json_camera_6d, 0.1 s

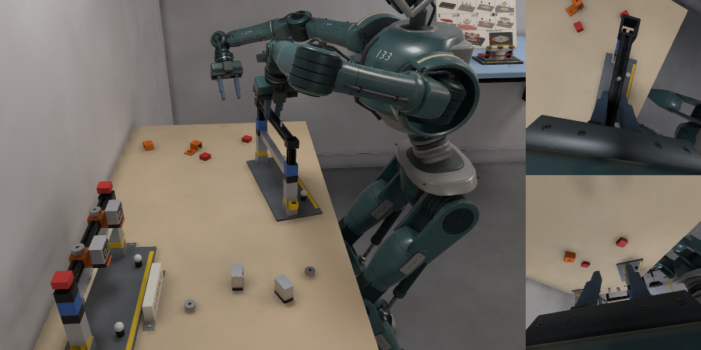R -113 -282 1650, 18 97 -16, 96 -14 23, 44. L 26 -170 1289, -9 64 76, 96 -14 23, 19. Base. Camera 734, -1 -86 -51
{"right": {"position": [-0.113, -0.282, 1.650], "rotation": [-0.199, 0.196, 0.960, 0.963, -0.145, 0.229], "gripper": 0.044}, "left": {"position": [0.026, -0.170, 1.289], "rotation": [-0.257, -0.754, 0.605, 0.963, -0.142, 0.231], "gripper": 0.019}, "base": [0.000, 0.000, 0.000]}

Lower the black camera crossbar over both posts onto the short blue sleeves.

{"right": {"position": [-0.113, -0.282, 1.650], "rotation": [-0.199, 0.196, 0.960, 0.963, -0.145, 0.229], "gripper": 0.044}, "left": {"position": [0.026, -0.166, 1.291], "rotation": [-0.256, -0.753, 0.606, 0.963, -0.142, 0.230], "gripper": 0.000}, "base": [0.000, 0.000, 0.000]}
